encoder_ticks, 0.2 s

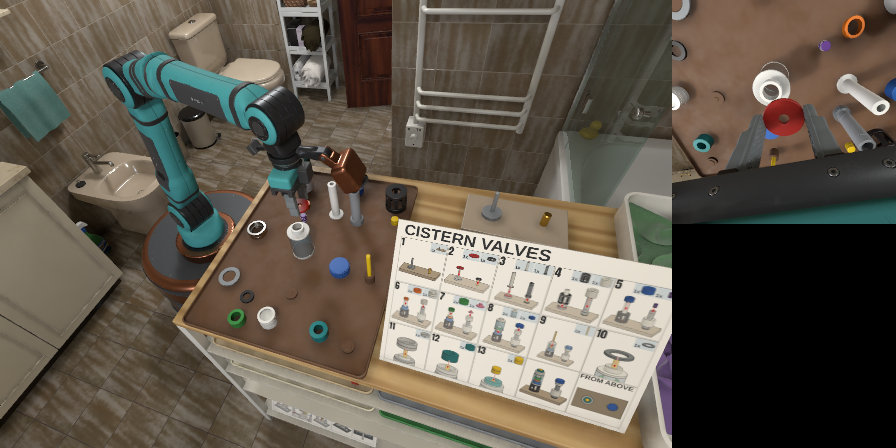R joints -19 10 79 0 91 -21, 720 221 166, 0 0 -100, -64 77 0, 43. Base. Camera 1288 26 737, -60 30 -74, 55 83 -11
1837,2158,2951,2049,3079,1805,43,0,0,2048

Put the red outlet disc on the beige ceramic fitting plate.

1837,2158,2950,2049,3079,1805,32,-15,62,2022
